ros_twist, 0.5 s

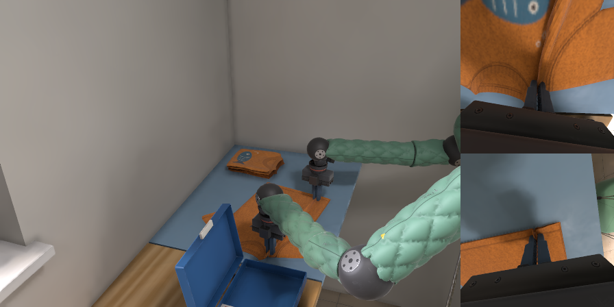R 611 -400 14, 0 0 -100, -95 31 0, 5. L 731 -45 14, 1 -1 -100, -95 32 -1, 4. Base. Camera 496 1183 1008, 25 -86 -45, -97 -25 -5

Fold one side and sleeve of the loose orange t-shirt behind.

right_twist: {linear: {x: 0.010, y: -0.003, z: 0.039}, angular: {x: 0.00, y: 0.00, z: 0.00}}
right_gripper: {position: 0.006}
left_twist: {linear: {x: 0.010, y: -0.003, z: 0.039}, angular: {x: 0.00, y: 0.00, z: 0.00}}
left_gripper: {position: 0.006}
cmd_vel: {linear: {x: 0.000, y: 0.000}, angular: {z: 0.000}}
